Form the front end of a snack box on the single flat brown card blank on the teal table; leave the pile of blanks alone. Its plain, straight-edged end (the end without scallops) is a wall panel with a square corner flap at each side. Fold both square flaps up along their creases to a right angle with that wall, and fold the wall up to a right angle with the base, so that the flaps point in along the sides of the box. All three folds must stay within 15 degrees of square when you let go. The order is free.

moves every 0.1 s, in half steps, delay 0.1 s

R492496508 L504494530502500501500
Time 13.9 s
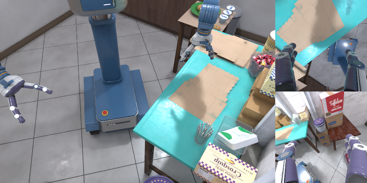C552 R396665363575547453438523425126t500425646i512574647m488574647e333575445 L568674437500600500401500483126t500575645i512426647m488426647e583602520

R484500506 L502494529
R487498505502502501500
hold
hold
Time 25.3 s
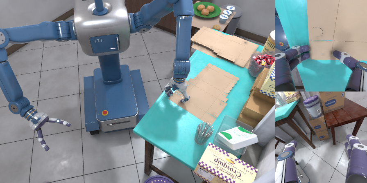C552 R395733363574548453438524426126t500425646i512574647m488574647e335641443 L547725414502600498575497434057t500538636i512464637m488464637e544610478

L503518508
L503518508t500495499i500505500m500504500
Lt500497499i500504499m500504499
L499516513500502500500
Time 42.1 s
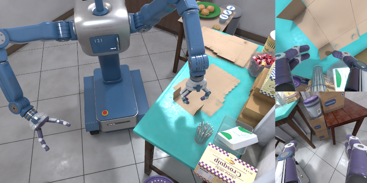C552 R395733363574548453438524426126t500425646i512574647m488574647e335641443 L565707397510599491598492516058t500538636i512463638m488463637e544611477

L493538516511416516500i500500501
L496542514509442508500
L499536508505468504500
L499520506
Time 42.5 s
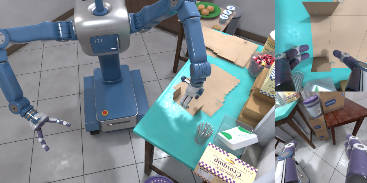C552 R395733363574548453438524426126t500425646i512574647m488574647e335641443 L563716400502600501578498563060t500539638i512462639m488462638e544615472

L501506507500496500500
hold
L500498504
L500500504
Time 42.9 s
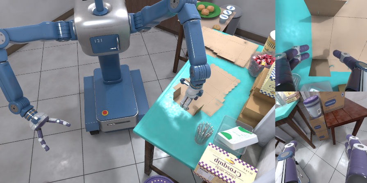C552 R395733363574548453438524426126t500425646i512574647m488574647e335641443 L563718400501600501575498566060t500539638i512462639m488462638e545616471

L501514507
L500528509500498500500
L501528507
L500522504
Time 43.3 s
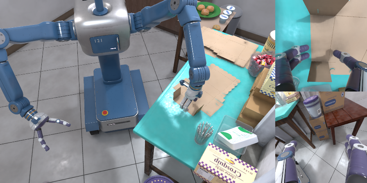C552 R395733363574548453438524426126t500425646i512574647m488574647e335641443 L562722400501600501575498566060t500539638i512462639m488462638e545617470

L500518504
L501516507t500498497i500502497m500503497
L503512508t500497499i500502500m500502500
L505516509t500494499i500504500m500503500
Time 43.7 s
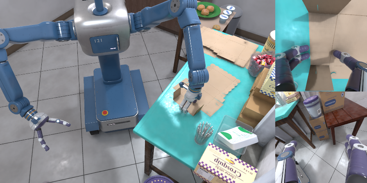C552 R395733363574548453438524425126t500425646i512574647m488574647e335641443 L563725400502600501575498566058t500538636i512463637m488464637e546619468

L505518509t500493499i500505500m500504500
L505520509t500495499i500504500m500503500
L505520509t500496499i500504500m500504500
Lt500496499i500504500m500504499
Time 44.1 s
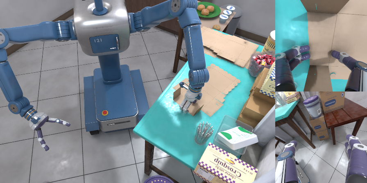C552 R395733363574548453438524425126t500425646i512574647m488574647e335641443 L563725400501600500575499566052t500533634i512465636m488465636e547620468

hold
L504516511503500499500t500498499i500504500
L506514511499500502500t500499499i500504500m500504500
L506514511495500507500t500498499m500504499
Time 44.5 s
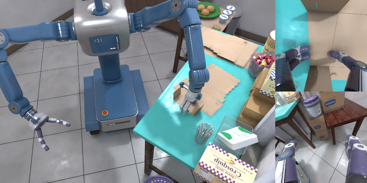C552 R395733363574548453438524425126t500425646i512574647m488574647e335641443 L563726400500600499575500566048t500531633i512466635m488466635e547620469

L506512511491500511500t500498499i500504499
L504510511490500513500i500505499m500505498
L502508510489500515500t500499501i500506498m500506498
L502506510486500518500t500500502m500507498
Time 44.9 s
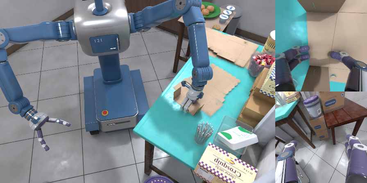C552 R395733363574548453438524425126t500425646i512574647m488574647e335641443 L563726401492599492575511566048t500530630i512465635m488465635e552621473

L504504511482500521500
L505502513481500524500
L505500513481500524500
L504498515481500524500
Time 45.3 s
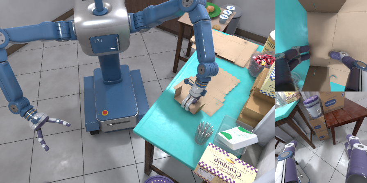C552 R395733363574548453438524425126t500425646i512574647m488574647e335641443 L564725401479596481572529563047t500529630i512465635m488465635e560623481

L504498515481500524500
L506498516480500526500t500499501
L505498518480500526500
L503496514481500522500t500500501m500505499
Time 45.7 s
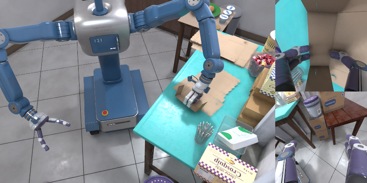C552 R395733363574548453438524425126t500425646i512574647m488574647e335641443 L564722402465588468566547558046t500528631i512466634m488466635e568629491

L494486508493500512500t500502501i500502500m500503500
L489478504502500501500t500507504i500499502m500499502
L489478504t500508504i500495503m500495503
hold
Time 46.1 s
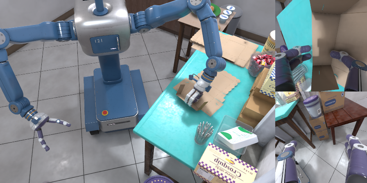C552 R395733363574548453438524426126t500425646i512574647m488574647e335641443 L563719401461585465564552556048t500532633i512467635m488467636e571631495

hold
Lm500499500
hold
hold
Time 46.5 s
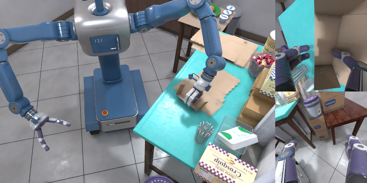C552 R395733363574548453438524426126t500425646i512574647m488574647e335641443 L563718401460585465564553556056t500537635i512464637m488464637e570630495

L499500506506500492500t500501501
L496506500517500481500
L492510499525500474500t500501500
L492512499525500472500
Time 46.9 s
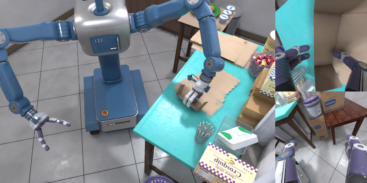C552 R395732363574548453438524426126t500425646i512574647m488574647e335641443 L563720400468590472568543560057t500538636i512464637m488464637e567627491

L497512503524500471500
L503510508524500471500
L508510512523500473500
L513508516523498473500
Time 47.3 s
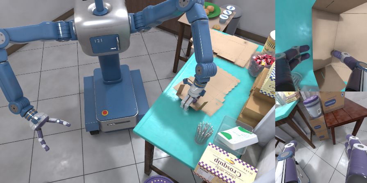C552 R395733363574548453438524426126t500425646i512574647m488574647e335641443 L563723400488599489575517565057t500538636i512464637m488464637e556620478

L514508519518498479500
L516506518509500489500t500499499i500501498m500501498
L514508517503500499500t500497498i500501500m500501500
L511510516495500507500t500496499i500502500m500502500
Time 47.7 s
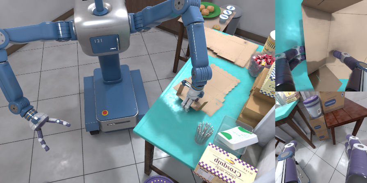C552 R395733363574548453438524426126t500425646i512574647m488574647e335641443 L566725403499600499575501566056t500537635i512464636m488464636e550619472

L508510512487498514500t500498498i500505494m500505494
L508508512480498522500t500497496i500504494m500504494
L507506514478500525500i500503496m500503496
L507500514480500526500t500498499i500503499m500503499
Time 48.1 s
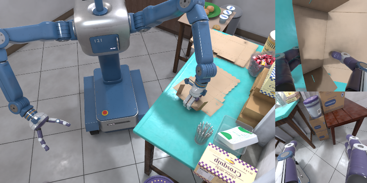C552 R395733363574548453438524425126t500425646i512574647m488574647e335641443 L567725404489599489574516565047t500533629i512469631m488469631e557622478

L506496516481500522500t500499501i500501500m500501500
L506496516485500520500t500497502
L506498516487500516500t500499501i500505499m500505499
L504500515488500517500t500498501i500506499m500507499
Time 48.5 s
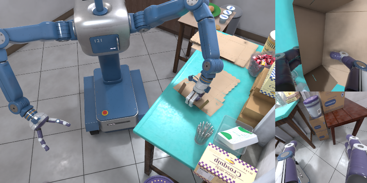C552 R395733363574548453438524425126t500425646i512574647m488574647e335641443 L568724405475594478571533562041t500528628i512470631m488470631e566627489

L504502515487500516500t500498499i500507498m500508498
L506502516487498516500t500498499i500506498
L504504515489500515500t500497500i500505499m500505499
hold
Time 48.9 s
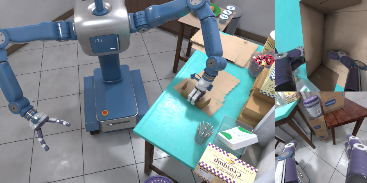C552 R395733363574548453438524425126t500425646i512574647m488574647e335641443 L569723406468590471568544559030t500524626i512477629m488477630e571632496

L498506510498500505500t500498501i500504499m500504499
Lt500498501i500504500
Lm500504500
L493504506503500497500i500502500m500502500
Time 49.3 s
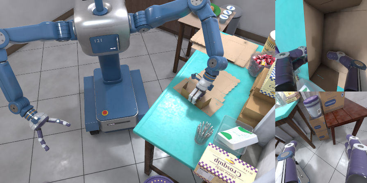C552 R395733363574548453438524426126t500425646i512574647m488574647e335641443 L569723406466589470567545559024t500522627i512481629m488480629e572633497

L487500501513500486500t500500501i500499500m500500501
L481496494520500478500t500508503i500491501m500491501
L478492490521500477500t500506502i500492501m500492501
L481490489522500475500t500511502i500487503m500487503
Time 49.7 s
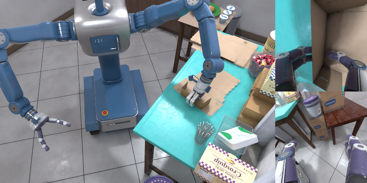C552 R395733363574548453438524426126t500425646i512574647m488574647e335641443 L567723404477595480572531563031t500525629i512477630m488477630e567627490

L482492490522498475500t500505502i500495502m500495502
L482492490522498475500t500506502i500491505m500491505
L482492490522500475500t500507506i500493506m500492506
L487492494517500481500i500493506
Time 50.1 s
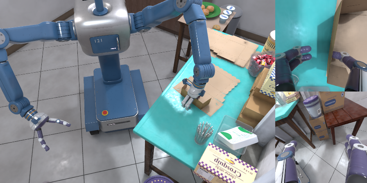C552 R395733363574548453438524426126t500425646i512574647m488574647e335641443 L564722401495600496575506566049t500533632i512467634m488467635e552619475

hold
L502502505501500498500i500499501m500499501
L504512506
L502518505
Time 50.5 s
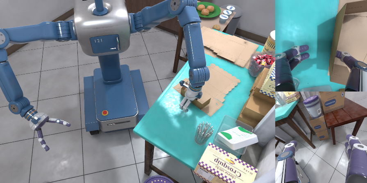C552 R395732363574548453438524425126t500425646i512574647m488574647e335641443 L563722400501600501575498566059t500538637i512462639m488462638e545618469

L500518504i500501498m500501498
L501514507t500498499i500501500m500501500
L505514509t500496499i500503500m500503500
L505516509t500493498i500505500m500505500
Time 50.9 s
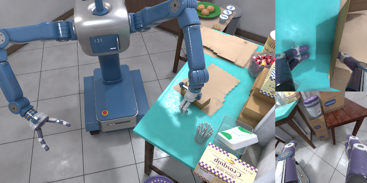C552 R395732363574548453438524425126t500425646i512574647m488574647e335641443 L563725400502600501575498566058t500538636i512462637m488463637e546619468

L507520509t500493499i500506500
L507520509t500495499i500505500
hold
Lt500497499i500504500m500504500
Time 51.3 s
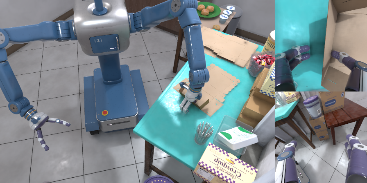C552 R395732363574548453438524425126t500425646i512574647m488574647e335641443 L563725400501600500575499566051t500532634i512465636m488465636e547620468

Li500504500m500504500
Lt500500499i500502500m500502500
Li500502500m500502500
hold
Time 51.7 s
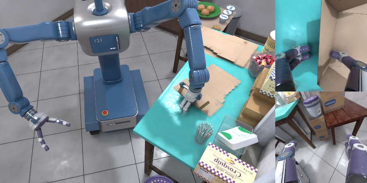C552 R395733363574548453438524425126t500425646i512574647m488574647e335641443 L563726400500600499575500566048t500531632i512466635m488466635e547620469

Lt500500499i500503500m500503499
Lt500499499i500503500
Lt500498498i500504499m500503499
Lt500497498m500503499
Lm500503499
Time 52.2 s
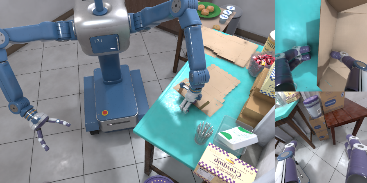C552 R395733363574548453438524425126t500425646i512574647m488574647e335641443 L563726400500600500575500566046t500530631i512468633m488468633e547620468

Lt500501499i500503498m500502498
Lt500499500i500500498m500499498
L503506508500500500500t500495500i500506499m500506499
L503504508496500505500t500496501m500505501
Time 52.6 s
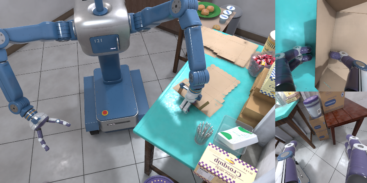C552 R395733363574548453438524425126t500425646i512574647m488574647e335641443 L563727400501600500575499566041t500529629i512470630m488471630e547620468

L503504508492500509500i500504501m500504501
L501504507487498514500t500502500m500501500
L501504507487498516500t500501500i500500499
L503502508486500518500t500498500i500502499m500503499
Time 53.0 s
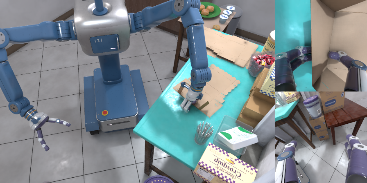C552 R395732363574548453438524425126t500425646i512574647m488574647e335641443 L564727401495600495575507566035t500526628i512475631m488475631e551621472

L502500510482500521500t500497501i500503499m500503499
L502498510481498522500t500497501m500504499
L504498511481500522500t500495500i500504499m500504499
L503498512481500524500t500495500
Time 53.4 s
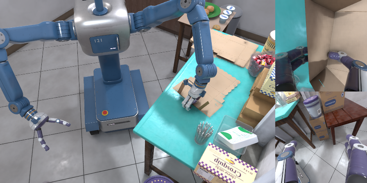C552 R395732363574548453438524425126t500425646i512574647m488574647e335641443 L564725401483597484573524564031t500525628i512477630m488478630e559623480

L502496512480500526500i500503500m500503500
L502496512480500526500t500500502i500498501m500498501
L503494514480500526500t500502503
L503492514480498526500t500503503m500497501
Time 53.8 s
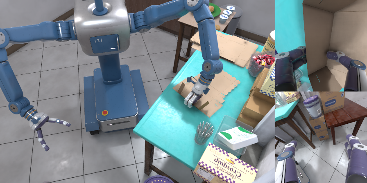C552 R395732363574548453438524425126t500425646i512574647m488574647e335641443 L564723401468590472568543559025t500522627i512480629m488480630e567628489

L498486510t500515504i500487504m500484504
L491474505496500505500t500522508i500486506m500480507
L490474502503500497500t500522508i500488506m500486506
L493482506t500510504m500496502
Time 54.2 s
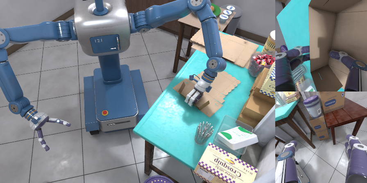C552 R395733363574548453438524425126t500425646i512574647m488574647e335641443 L564720401459584464563554556049t500534633i512469634m488467635e571632495

Lt500498500
Lt500494499m500502500
Lt500495499
L499498508506500492500
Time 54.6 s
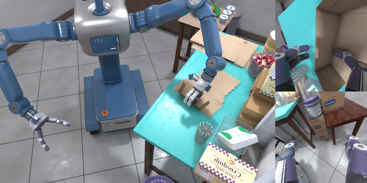C552 R395733363574548453438524426126t500425646i512574647m488574647e335641443 L563718401460585466564553556061t500540637i512463637m488462637e570630494

L497500507515500480500t500499500i500500501m500500501
L494502504523500473500
L493504501526500470500t500501501i500499501
L493506501526502470500
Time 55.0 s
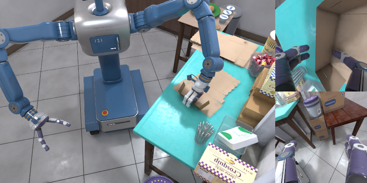C552 R395733363574548453438524426126t500425646i512574647m488574647e335641443 L563719400471592474569539560058t500538636i512463638m488463638e564625489

L493506501526502470500t500501501m500499501
L494504499526500470500
L494504499526500470500
L495504502519500478500
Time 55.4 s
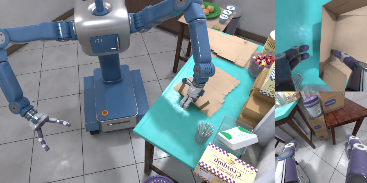C552 R395733363574548453438524426126t500425646i512574647m488574647e335641443 L562721400492599493576511565060t500539637i512462638m488462638e551618474

hold
L502504505
L504512506
L502516505
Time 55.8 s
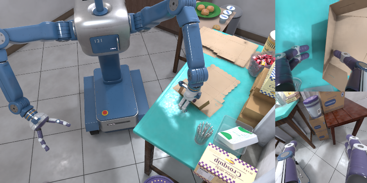C552 R395733363574548453438524426126t500425646i512574647m488574647e335641443 L561722399502600501576498565061t500540638i512462638m488462639e544618468

L500516504i500501498m500502498
L501514507t500497498i500501500m500501500
L503514508t500495499i500503500m500503500
L505518509t500493499i500504500m500504500
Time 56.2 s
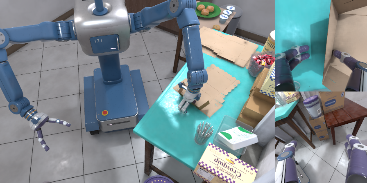C552 R395733363574548453438524425126t500425646i512574647m488574647e335641443 L561725399502600501576498565059t500539637i512463637m488463638e545619467

L507520509t500493499i500505500m500505500
L507520509t500495499i500504500
Lt500496499i500504500m500504500
Lt500497499i500504499m500504499
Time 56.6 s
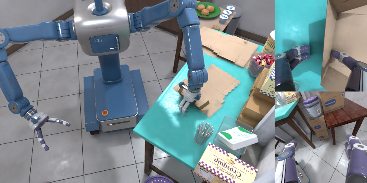C552 R395732363574548453438524425126t500425646i512574647m488574647e335641443 L562725400502600500576499565051t500533635i512465636m488464637e546619468

L503518508
Lt500498499i500503499m500504499
Lt500497499i500503499
Lm500503499
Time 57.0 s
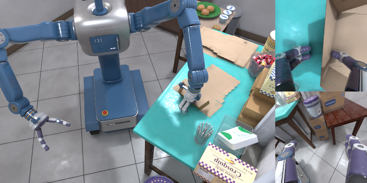C552 R395733363574548453438524425126t500425646i512574647m488574647e335641443 L562726400501600500576499565047t500531633i512468634m488467635e546620468

Lt500501500i500500499m500501500
Lt500501499i500501500m500501500
Lt500495496i500506496m500506496
L503510508501500503500i500506497m500506497
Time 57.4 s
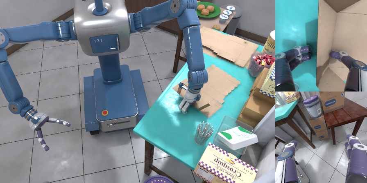C552 R395733363574548453438524425126t500425646i512574647m488574647e335641443 L562726400501600500576499565044t500530631i512469632m488469633e546620468

L505508509496500505500i500505498
L503504508492500509500
L502502505490500513500t500497501i500502500m500502500
L502500505487498516500t500499501i500501500m500501500
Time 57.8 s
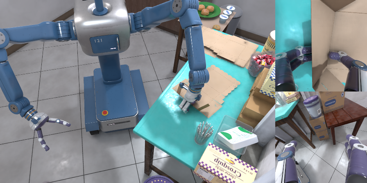C552 R395732363574548453438524425126t500425646i512574647m488574647e335641443 L562727400498600497577503564034t500526627i512475629m488474630e548620470

L501500507485498520500
L503500508484500521500t500498501i500501500m500501500
L502498510481500522500
L502498510481500524500t500497501i500502500m500502500
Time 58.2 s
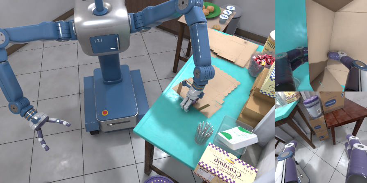C552 R395732363574548453438524425126t500425646i512574647m488574647e335641443 L562726400486598488575519563033t500525627i512476629m488475630e555622476

L504498511481500524500t500496500i500502500m500503500
L503496512480498526500t500495500i500503500m500503500
L503496512480498526500i500503500m500503500
L503496512480500526500t500497500
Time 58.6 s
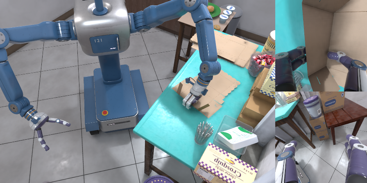C552 R395733363574548453438524425126t500425646i512574647m488574647e335641443 L563724401471592475571538560027t500522627i512478629m488478629e564626486

L502494512480500526500t500504503i500497501m500497501
L498484510t500516505i500485506m500485506
L491474505498500504500t500524510i500485507m500485507
L490472502503500497500t500524507i500488505m500488505
